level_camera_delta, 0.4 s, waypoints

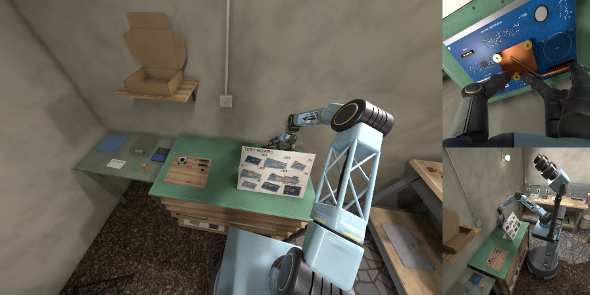R 474 855 752, 0 100 0, -83 0 56, 20, tips 0 -22 176, 30 109 168, 0 21 178, -30 111 167. Base. Head 15 48. Camera 1741, 0 74 67, 100 0 0

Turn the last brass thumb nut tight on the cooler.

R500495500500452500502t500499500i500514490m500501500r500512491
